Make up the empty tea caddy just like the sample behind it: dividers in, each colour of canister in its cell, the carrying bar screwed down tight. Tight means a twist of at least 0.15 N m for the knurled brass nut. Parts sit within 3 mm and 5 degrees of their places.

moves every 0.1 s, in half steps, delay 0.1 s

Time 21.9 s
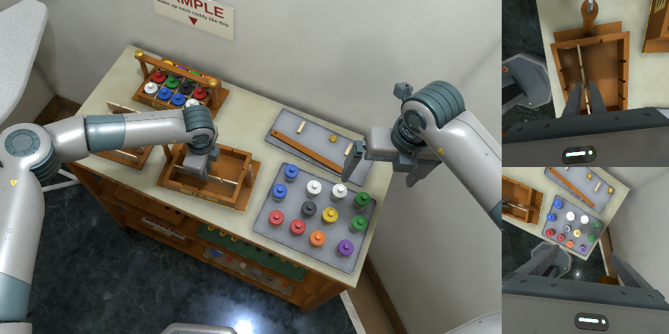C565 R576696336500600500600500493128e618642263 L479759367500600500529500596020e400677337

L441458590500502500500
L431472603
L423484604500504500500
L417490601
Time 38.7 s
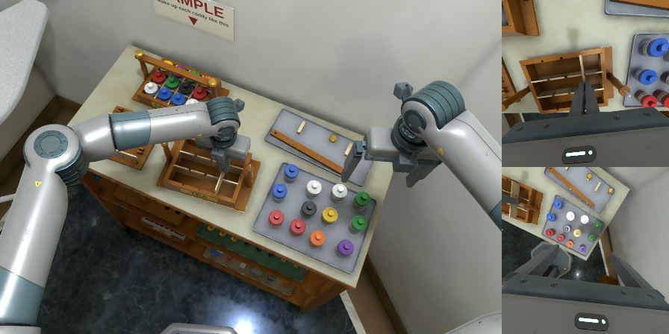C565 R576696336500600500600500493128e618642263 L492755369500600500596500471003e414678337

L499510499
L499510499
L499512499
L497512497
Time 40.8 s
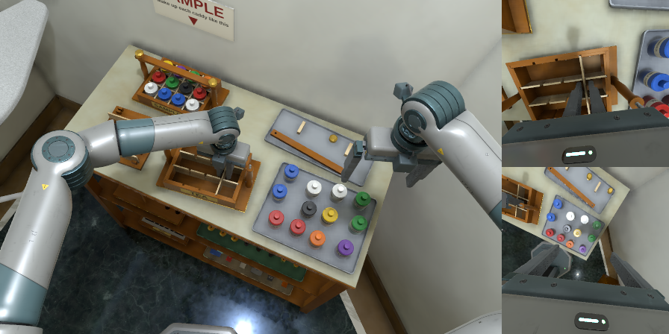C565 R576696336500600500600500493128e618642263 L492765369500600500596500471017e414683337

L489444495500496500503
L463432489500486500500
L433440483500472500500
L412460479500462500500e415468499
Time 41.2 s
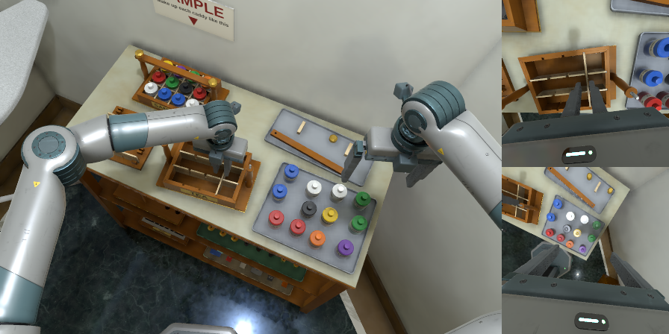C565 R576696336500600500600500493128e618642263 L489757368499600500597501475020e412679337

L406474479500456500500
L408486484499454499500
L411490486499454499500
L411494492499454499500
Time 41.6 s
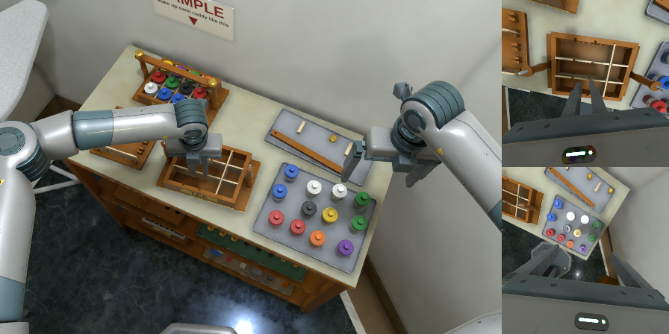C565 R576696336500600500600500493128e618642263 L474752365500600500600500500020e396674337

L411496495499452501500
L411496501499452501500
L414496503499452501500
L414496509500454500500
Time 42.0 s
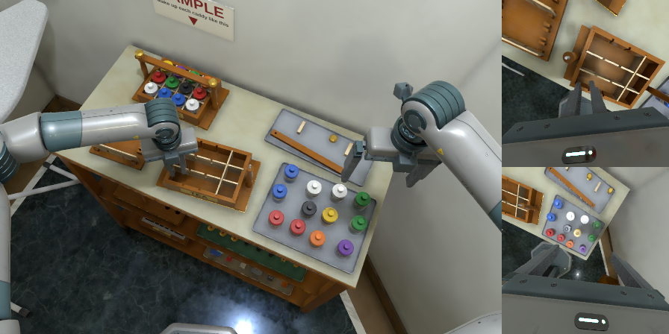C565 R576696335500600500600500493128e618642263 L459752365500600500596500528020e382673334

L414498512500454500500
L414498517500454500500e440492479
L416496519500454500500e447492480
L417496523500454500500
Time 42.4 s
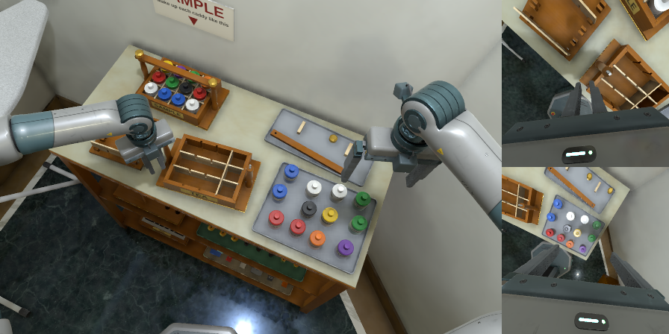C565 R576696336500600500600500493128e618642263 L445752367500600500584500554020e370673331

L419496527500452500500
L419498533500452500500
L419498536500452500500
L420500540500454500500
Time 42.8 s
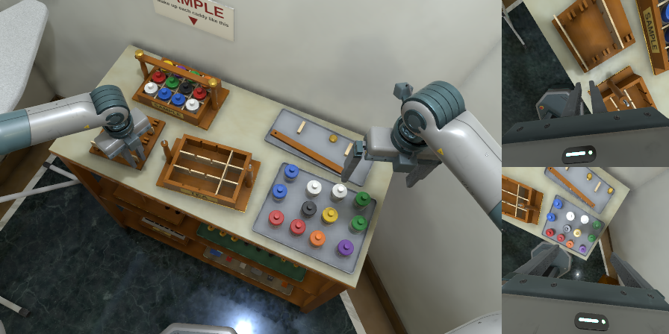C565 R576696335500600500600500493128e618642263 L431751373500600500566500575020e361672327

L422504544500454500500
L425510547500456500500
L430518547501460501500
L444524538501472501500
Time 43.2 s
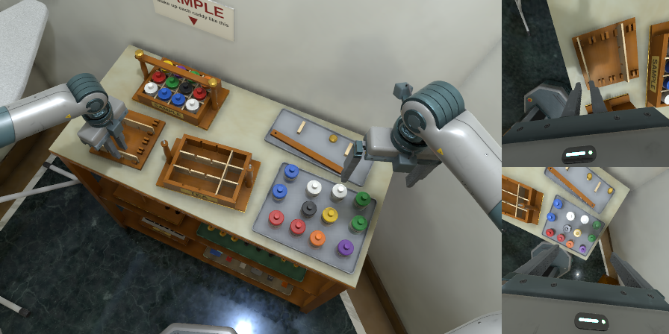C565 R576696335500600500600500493128e618642263 L418752381501600499543500590020e355673324

L461530526501482501500
L479522513
L490512504
hold
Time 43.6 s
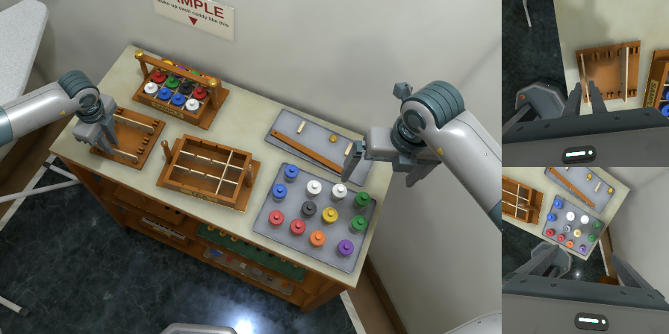C565 R576696336500600500600500493128e618642263 L412757385500600500533500594020e354676324

hold
hold
L501516499
L501532499
L501538499
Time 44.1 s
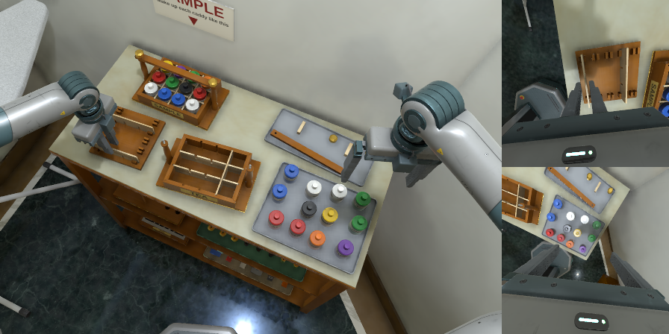C565 R576695335500600500600500493128e618642263 L412758385500600500533500594020e354677324

L501530499
L500518497
L499508499
hold
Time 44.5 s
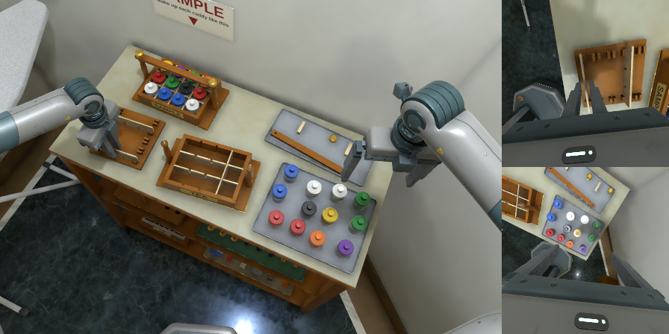C565 R576696336500600500600500493128e618642263 L412764385500600500534500594020e355680324

L499500499
hold
L500498497500500500480
hold
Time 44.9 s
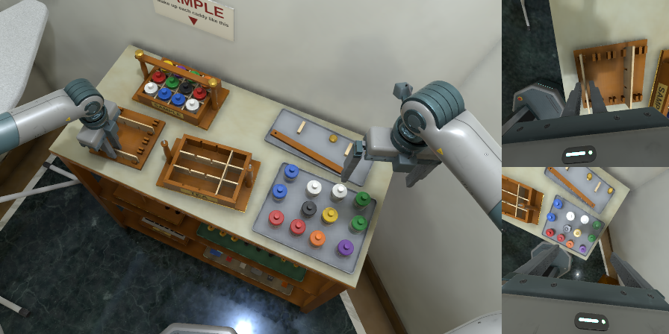C565 R576696336500600500600500493128e618642263 L412764386500600500534500594020e355680324

hold
hold
L499486499
L499460499
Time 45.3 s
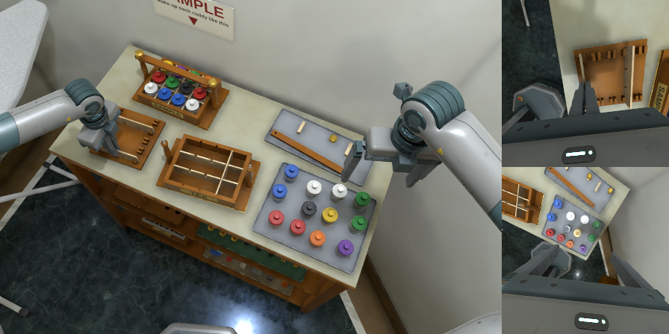C565 R576696336500600500600500493128e618642263 L412764385500600500534500594003e355680324

L504426496500502500500e501458499
L511398488500506500500
L525386480500514500500
L542390471500526500500
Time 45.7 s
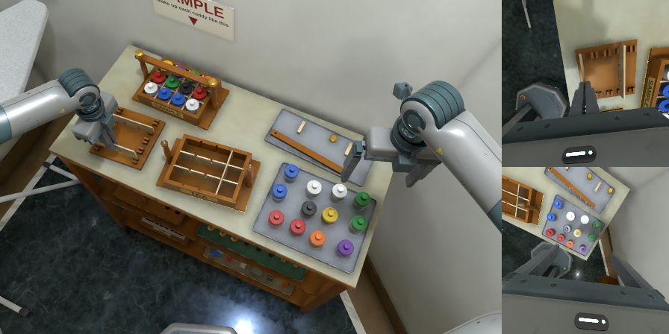C565 R576696336500600500600500493128e618643263 L413752385500600500535500593003e354674324

L556408465500536500500
L563430463500544500500
L564450465499546499500
L566464466497546500500
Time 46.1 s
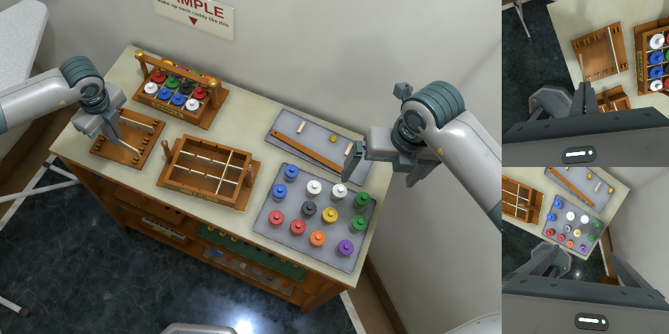C565 R576696335500600500600500493128e618643263 L423737379500600501554499584003e356666324

L566474469499546501500
L567478473500546500500
L567482473500548500500
L567484476499548499500e546490519
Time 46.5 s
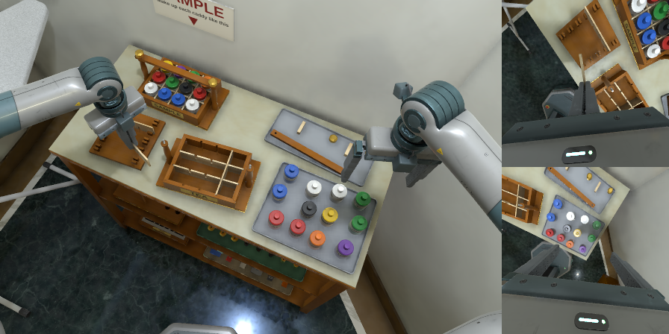C565 R576696336500600500600500493128e618643263 L434732374500600500575500566003e362663327

L569486480499546499500
L569484483501546499500
L569486486501546499500
L569484489501546499500
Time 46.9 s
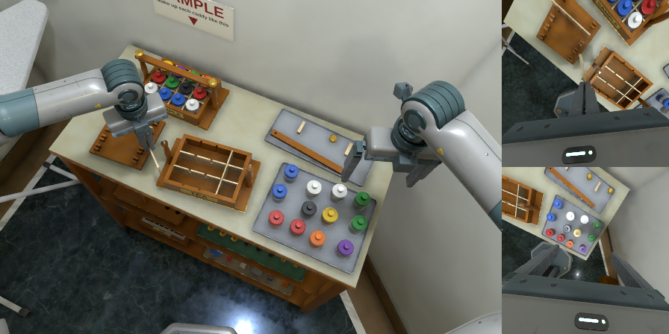C565 R576696336500600500600500493128e618642263 L446730371500600500591500542003e370662330

L569486491500546500500
L571488493500546500500
L571490496500546500500
L571496498501546499500
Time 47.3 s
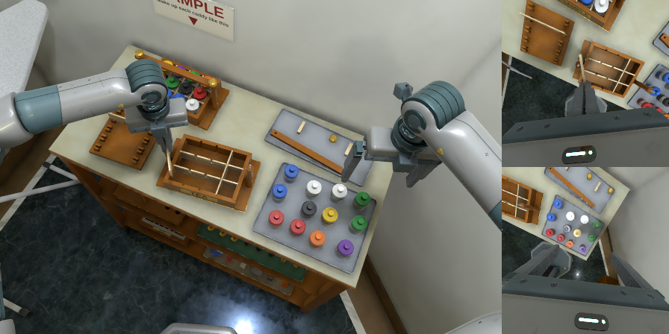C565 R576696336500600500600500493128e618642263 L459728370500600500599500516003e380661333

L571506501501548499500
L572520503501548499500
L569542506500544500500
L565570507500538500500
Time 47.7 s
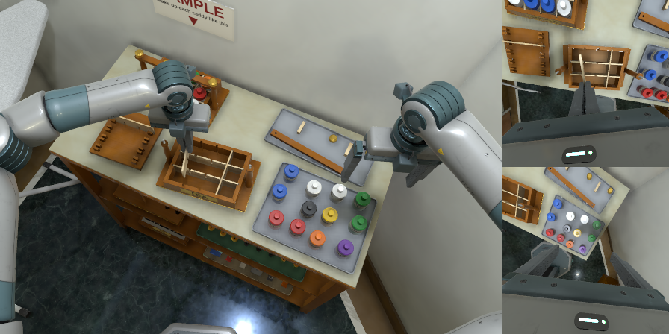C565 R576696335500600500600500493128e618642263 L471730371500600500599500487003e392663335

L551588507503528500500
L535594503501518499500
L520582502
L508568500501504499500e518538504
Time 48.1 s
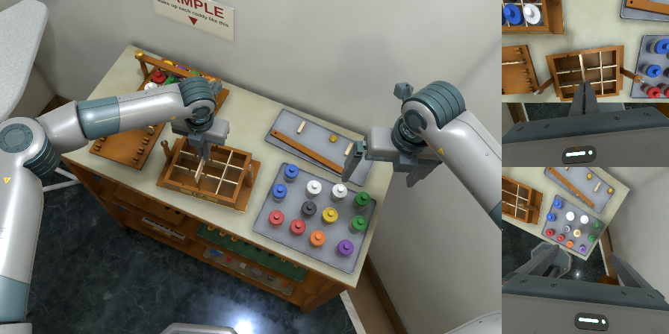C565 R576696336500600500600500493128e618642263 L480744372500600500596500472003e402671337

L501546499
L499524499
hold
hold
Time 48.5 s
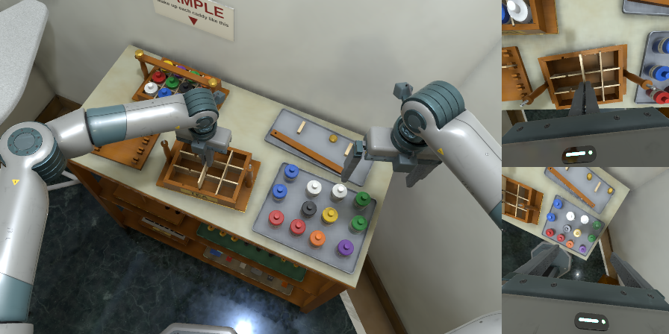C565 R576696335500600500600500493128e618642263 L481752372500600500596500471003e403676337

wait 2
L497500497
L497504494
L497508494
L498510496
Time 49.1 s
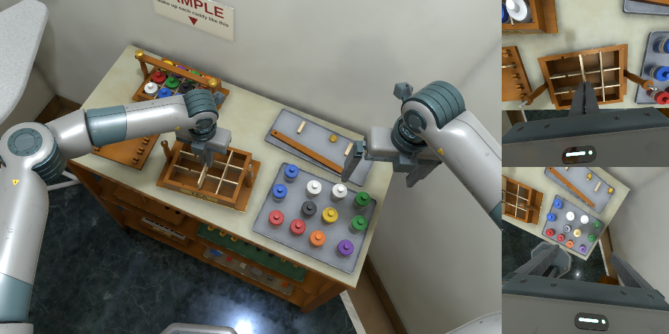C565 R576696336500600500600500493128e618642263 L481753372500600500596500471003e403676337

L499510499
L499512499
L499512499
L497512497
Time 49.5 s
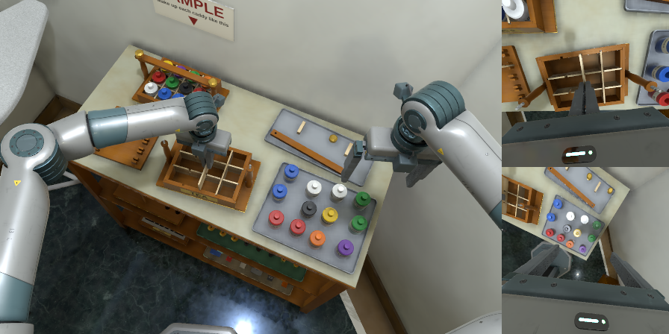C565 R576696336500600500600500493128e618642263 L481755372500600500596500471003e403677337

L497512497
L497512497
L497512497
L499512499
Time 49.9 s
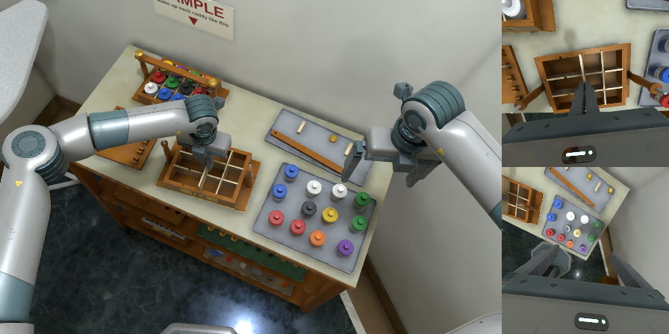C565 R576696336500600500600500493128e618642263 L481758372500600500596500471003e403679337

L499512499
L499512499
L499512499
L499510499
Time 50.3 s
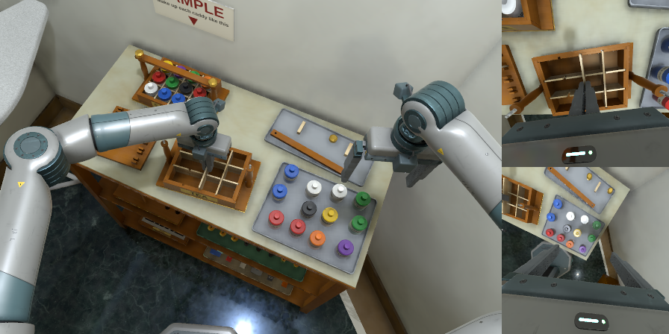C565 R576696336500600500600500493128e618642263 L481760372500600500596500471003e403680337

L499510499
L497510497
L497512497
L497512497
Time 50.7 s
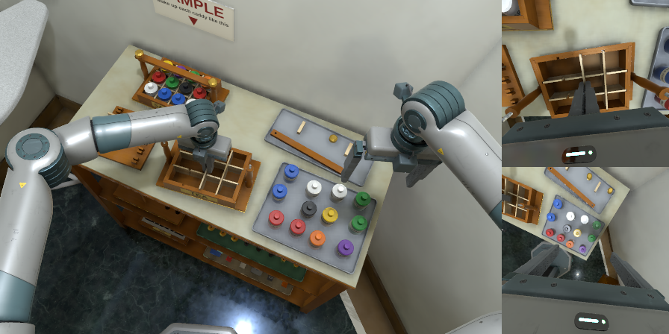C565 R576696336500600500600500493128e618642263 L481762372500600500596500471003e403682337

L499510499
L499506499
L499504499
L497502497500500500514
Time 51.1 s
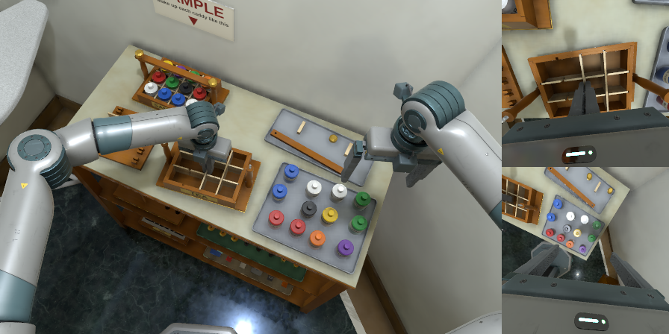C565 R576696336500600500600500493128e618642263 L481764372500600500596500471003e403683337

hold
hold
hold
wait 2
L499470499
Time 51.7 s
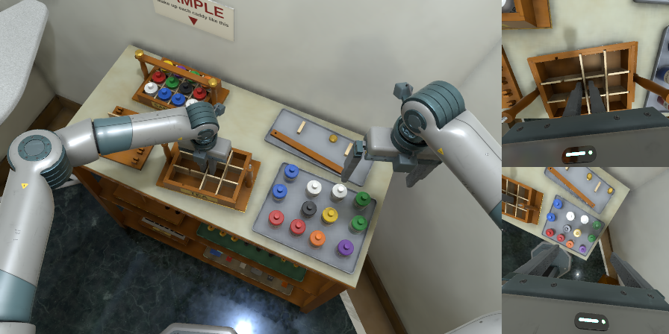C565 R576696336500600500600500493128e618642263 L481765372500600500596500471017e403683337

L493444504500498500503
L479434522500486500500
L464442543500472500500
L452460556500460500500
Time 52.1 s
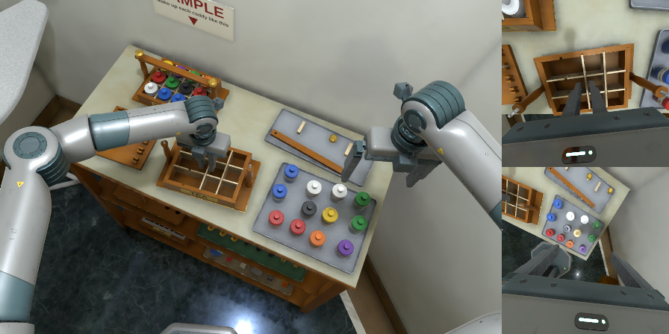C565 R576696336500600500600500493128e618642263 L480758373500600500596500473020e403679337

L447474558500456500500
L447484555500454500500
L446490553500454500500
L444492549500454500500
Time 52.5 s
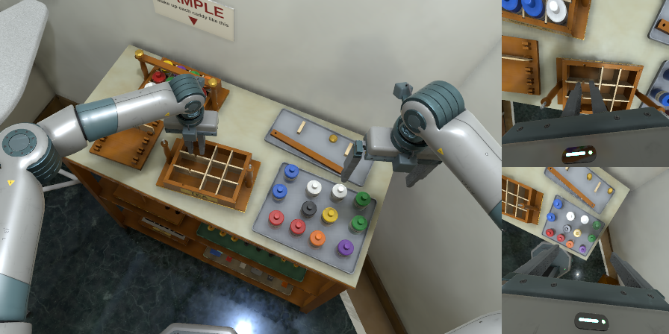C565 R576696336500600500600500493128e618642263 L472753383500600500600500497020e400677337

L443494548500454500500
L443496545503454500500
L442496544503454500500
L439496541501454501500
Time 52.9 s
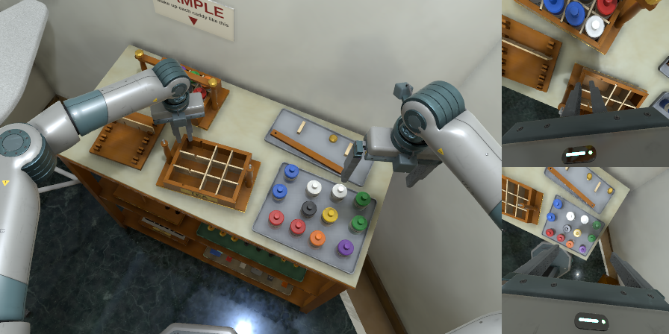C565 R576696336500600500600500493128e618642263 L462752392500600499597500525020e397677337

L436496538500454500500
L436496535500454500500
L434496534501452499500
L433496533501452501500
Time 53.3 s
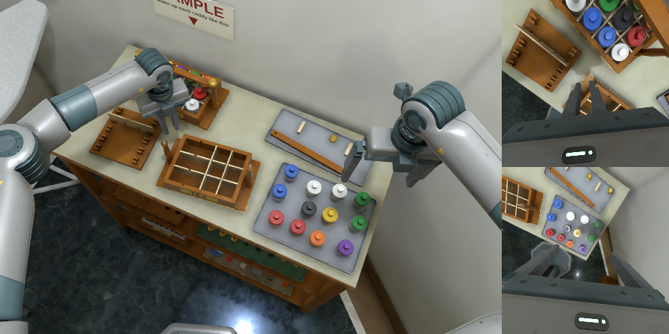C565 R576696336500600500600500493128e618642263 L452752399500600499586500550020e394677337

L430496530501454501500
L430498527500454500500
L428498526501454499500
L427502521500454500500
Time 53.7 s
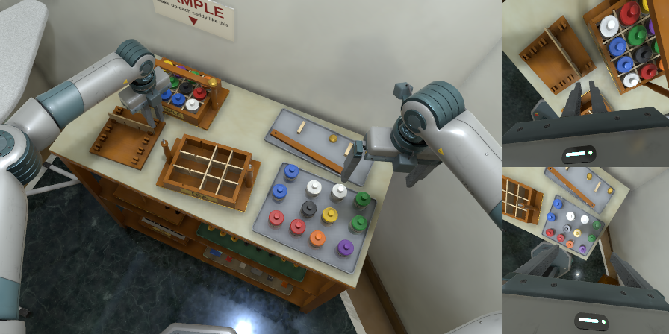C565 R576696336500600500600500493128e618642263 L441751405500600500569500572020e390677336

L425504520501454501500
L428510517501456501500
L431516514501460501500
L444524510500470500500
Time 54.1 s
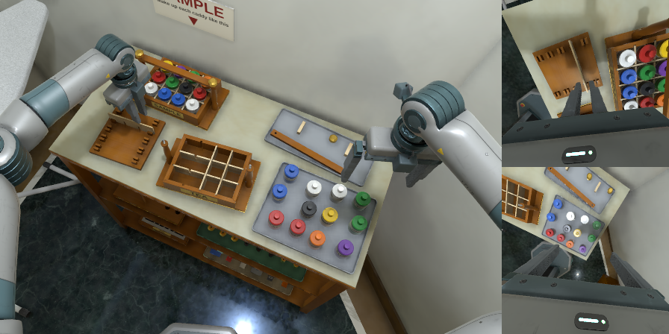C565 R576696336500600500600500493128e618642263 L429752409500600500547500588020e385678335

L459528505500482500500
L476522502
hold
L496502499
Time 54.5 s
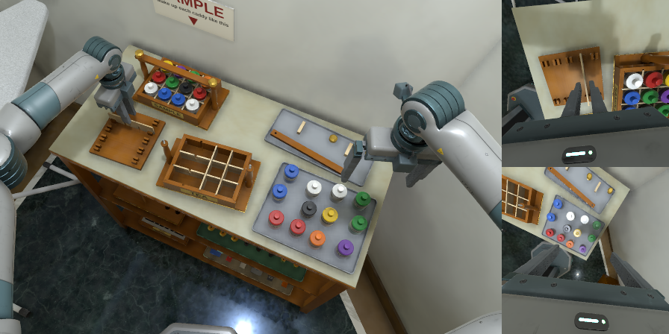C565 R576696336500600500600500493128e618642263 L421757410500600500534500594020e382680335

hold
hold
L498516496
L498532496
L498538496
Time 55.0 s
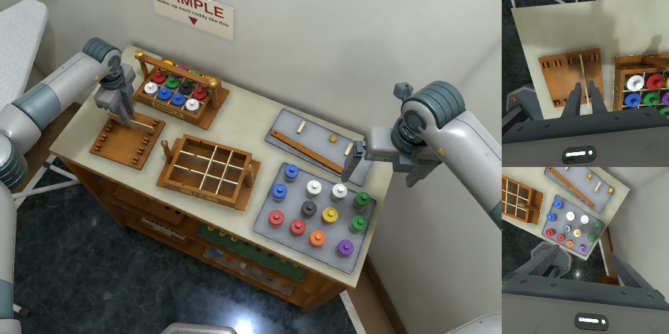C565 R576696335500600500600500493128e618642263 L420758410500600500534500594020e382681335

L499530499
L499518499
L499508499
L497502497
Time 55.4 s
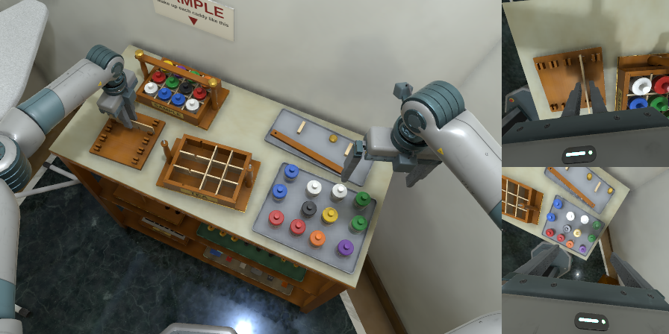C565 R576696336500600500600500493128e618642263 L421764410500600500534500594020e383684335

L497500497
L497500497501500499480
hold
hold
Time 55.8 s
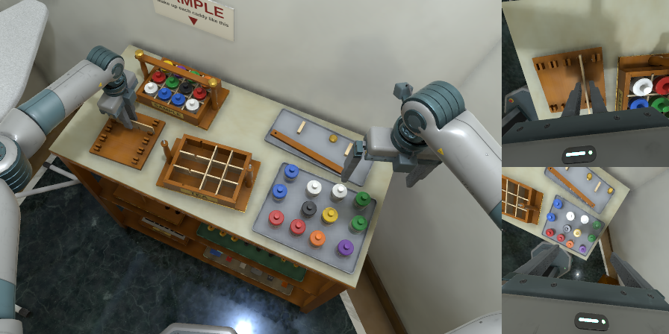C565 R576696336500600500600500493128e618642263 L420764410500600500534500594020e382685335

hold
hold
hold
hold
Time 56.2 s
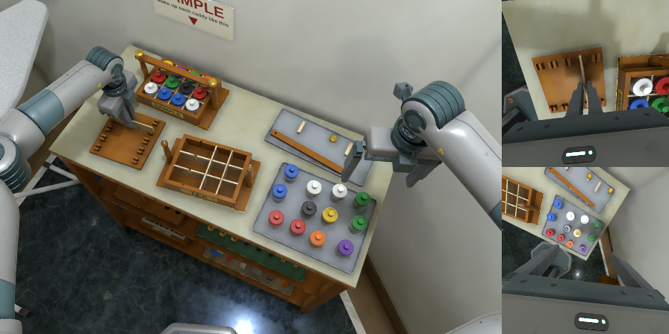C565 R576696336500600500600500493128e618642263 L420764410500600500534500594003e382685334

hold
L500494497
L500472497
L506450497500502500500
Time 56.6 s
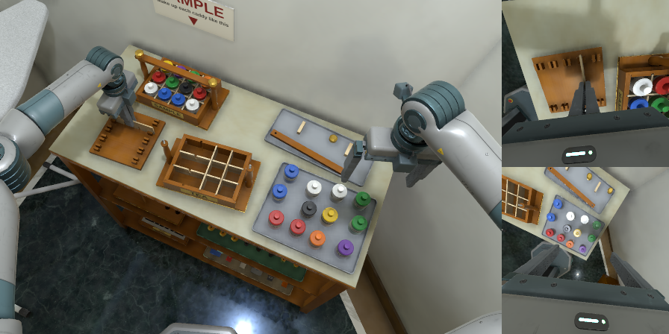C565 R576696336500600500600500493128e618642263 L421764410500600500534500594003e382685334

L528438497500514500500
L552442495500528500500
L569458491500538500500
L569468491500544500500
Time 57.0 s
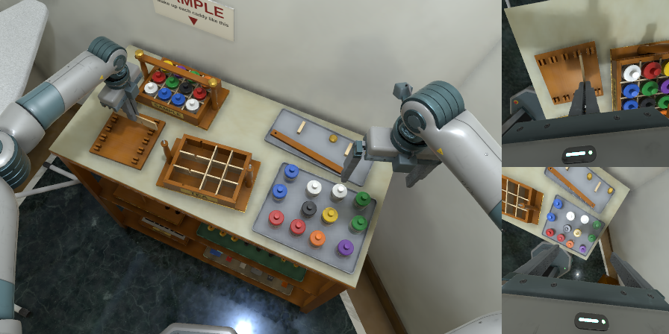C565 R576695335500600500600500493128e618642263 L426755410500600500543500590003e384680335

L568480487500546500500
L562484485500546500500
L560486480500546500500
L558488478500546500500
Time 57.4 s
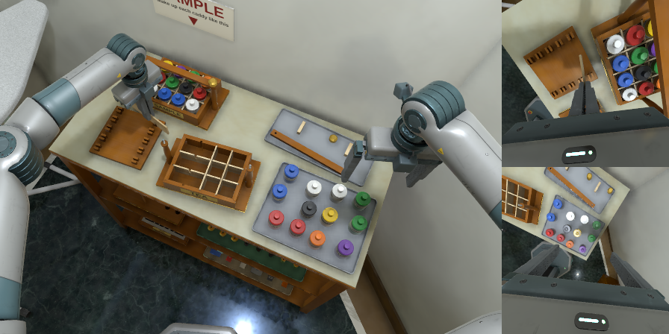C565 R576696336500600500600500493128e618642263 L438751408500600500566500575003e391678336

L557490475500546500500
L555490472500546500500e528492502
L552490466499546499500e521492501
L549490464499546499500
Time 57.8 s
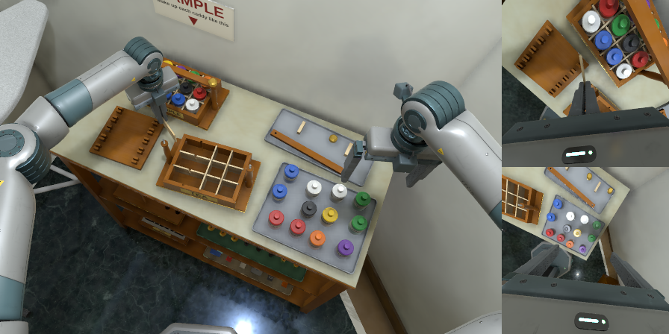C565 R576696336500600500600500493128e618642263 L448750404500600500584500554003e395677337

L547492459499546499500
L546492458500546500500
L543492455500546500500
L540492452500546500500
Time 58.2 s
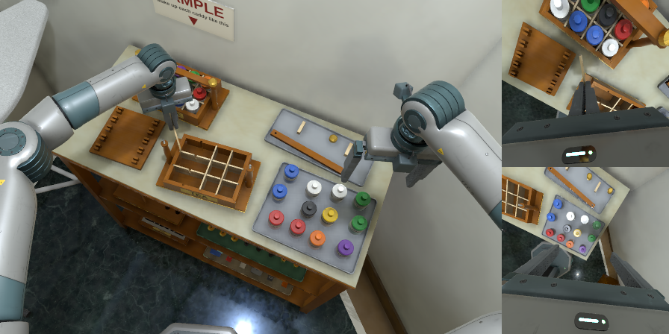C565 R576696336500600500600500493128e618642263 L456749398500600500596500529003e396675337

L536492448499546499500
L534494444499546499500
L531496441499546499500
L531500439500546500500
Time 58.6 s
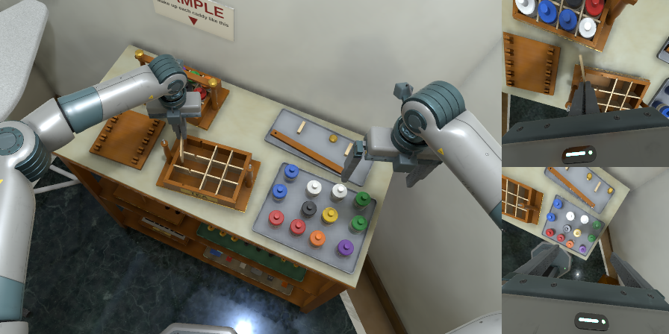C565 R576696336500600500600500493128e618642263 L463748389500600500600500502003e396674337

L528504439500544500500
L524510440500540500500
L519518449499530499500
L513526460499520499500
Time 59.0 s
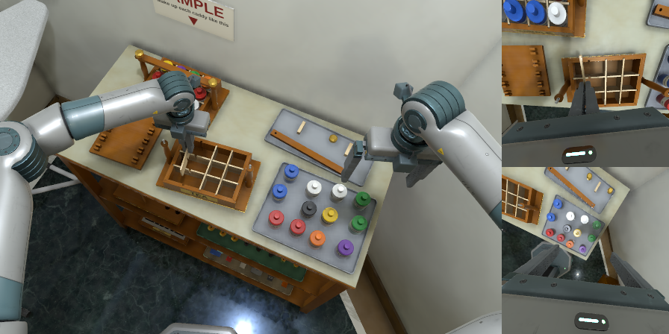C565 R576696335500600500600500493128e618642263 L468749379500600501597500477003e394674337

L507520476
hold
hold
L497498497
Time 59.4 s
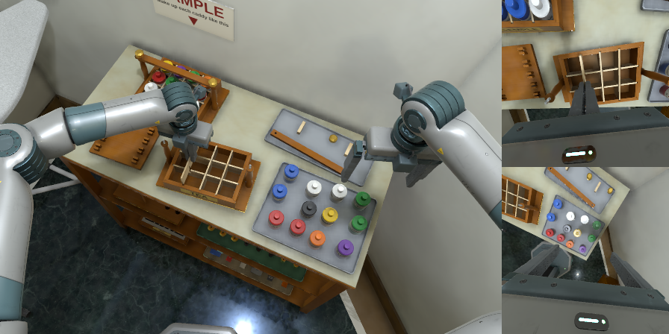C565 R576696336500600500600500493128e618642263 L470752376500600500596500471003e394677337

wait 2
L499500499
L499502499
L499506499501500501500
L497508497
L497510497
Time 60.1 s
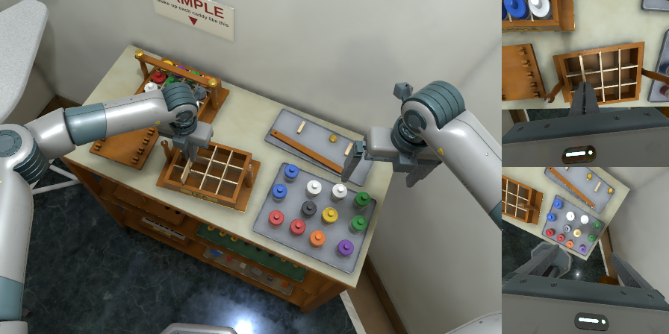C565 R576696336500600500600500493128e618642263 L469753376500600500596500471003e394677337

L497512497
L499512499
L499512499
L499514499
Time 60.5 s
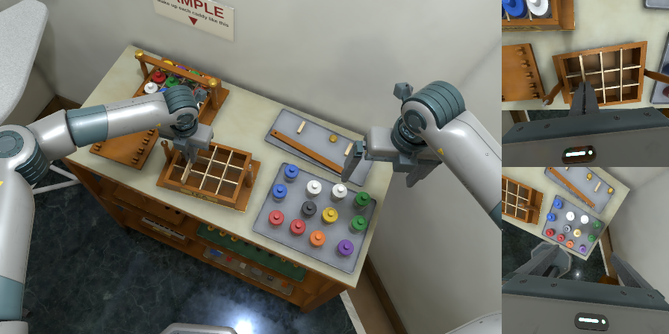C565 R576696336500600500600500493128e618642263 L469755376500600500596500471003e394678337

L497512497
L497512497
L497512497
L499512499
